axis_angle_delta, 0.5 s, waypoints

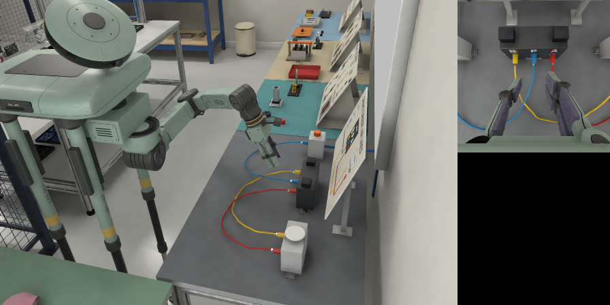R 632 162 141, 43 -1 -90, -2 -100 0, 45. Base. Camera 857 -944 918, -28 79 -55, 95 29 -7

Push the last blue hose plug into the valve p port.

position: -4.9 0.0 4.5; rotation: -0.04 -1.00 0.02 9.3
base: 0.0 0.0 0.0
